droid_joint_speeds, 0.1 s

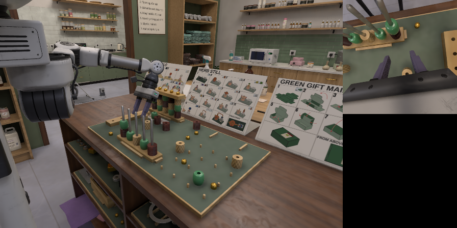R joints -69 104 99 103 60 103 143, 605 149 109, -50 -5 -87, -9 100 0, 50. Torso joints 605. Base. Camera 137 -560 431, 64 68 -36, 73 -69 1

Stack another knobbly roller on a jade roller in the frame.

[0.31, -0.14, 0.15, -0.61, 0.06, 0.01, 0.04, 0.51, 0.005, 0.000, 0.000, 0.00]
